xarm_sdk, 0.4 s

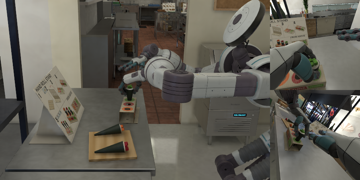R 721 -328 138, 27 32 -91, 58 70 42, 59, tips 89 108 107, 47 180 116, 8 194 121. L 735 -131 117, 11 -46 -88, -99 -12 -6, 32, tips 21 -32 153, 30 -84 154, 5 -84 154. Base. Camera 673 1485 660, 2 -95 -31, -100 -3 2
right.set_servo_cartesian([721.1, -327.8, 138.2, 155.2, 0.3, 140.4])
right.set_gripper_position(418)
right.move_thumb(88.7, 108.0, 106.8)
right.move_index(47.1, 180.0, 115.7)
right.move_middle(8.2, 194.0, 120.7)
left.set_servo_cartesian([735.2, -131.2, 116.6, -176.2, -27.7, -85.1])
left.set_gripper_position(225)
left.move_thumb(21.2, -31.6, 152.6)
left.move_index(29.6, -83.5, 154.2)
left.move_middle(5.5, -83.5, 154.2)
base.move(0.0, 0.0, 0.0)

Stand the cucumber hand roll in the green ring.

right.set_servo_cartesian([721.2, -327.7, 138.3, 155.2, 0.3, 140.4])
right.set_gripper_position(416)
right.move_thumb(88.7, 107.6, 106.5)
right.move_index(47.2, 180.8, 114.9)
right.move_middle(8.2, 194.1, 120.7)
left.set_servo_cartesian([735.0, -131.0, 106.7, -176.2, -27.6, -85.1])
left.set_gripper_position(119)
left.move_thumb(21.1, -38.8, 151.2)
left.move_index(29.4, -80.6, 153.6)
left.move_middle(5.7, -79.4, 153.0)
base.move(0.1, 0.0, 0.0)
